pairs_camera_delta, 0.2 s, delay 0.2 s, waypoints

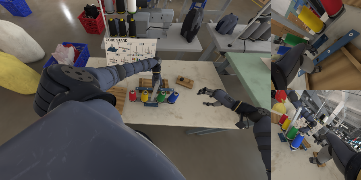R 408 50 589, -37 10 92, -51 -85 -12, 60, tips 15 9 125, 24 84 125, 7 84 125, -10 40 66, -21 39 59. L 160 -12 801, 17 51 85, 6 -86 50, 49, tips 15 -14 124, 24 -78 126, 6 -78 125, -10 -40 66, -22 -39 60. Base. Head 44 60. Camera 725, 0 -50 -87

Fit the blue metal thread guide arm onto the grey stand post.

R: position x=+1 y=+1 z=+1 grip=+1 thumb thumb_x=+0 thumb_y=-1 thumb_z=+0 index index_x=+0 index_y=+0 index_z=+0 middle middle_x=+0 middle_y=+1 middle_z=+0 ring ring_x=+0 ring_y=+0 ring_z=+0 little little_x=+0 little_y=+0 little_z=+0 | L: position x=+0 y=+3 z=+6 rotation rx=+0.1 ry=+0.0 rz=+0.0 grip=-8 thumb thumb_x=+0 thumb_y=-4 thumb_z=+0 index index_x=-1 index_y=+3 index_z=+0 middle middle_x=+0 middle_y=+3 middle_z=+0 ring ring_x=+0 ring_y=+0 ring_z=+0 little little_x=+1 little_y=+0 little_z=+0 | base forward=+0 left=+0 turn_left=+0.0 | head pan=-0.1 tilt=-0.1
